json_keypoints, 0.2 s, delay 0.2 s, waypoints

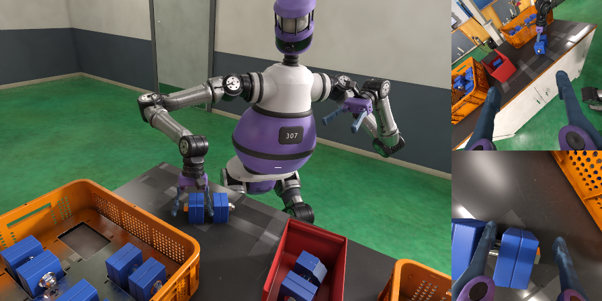R 476 -470 42, 33 -5 -94, -15 -99 0, 100. L 397 37 287, 34 -81 -49, -94 -30 -15, 100. Camera 1124 -555 622, -85 23 -48, 23 97 6
{"right": {"points": [436.0, -464.0, 154.9, 484.9, -411.2, 41.7, 467.2, -529.7, 42.2]}, "left": {"points": [356.3, 134.1, 345.2, 340.3, 19.4, 277.4, 453.2, 55.4, 295.9]}}

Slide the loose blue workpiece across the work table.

{"right": {"points": [445.8, -431.5, 154.2, 477.1, -366.3, 41.2, 495.1, -485.0, 41.5]}, "left": {"points": [355.8, 45.5, 309.9, 339.4, -67.5, 239.4, 452.3, -30.0, 255.1]}}
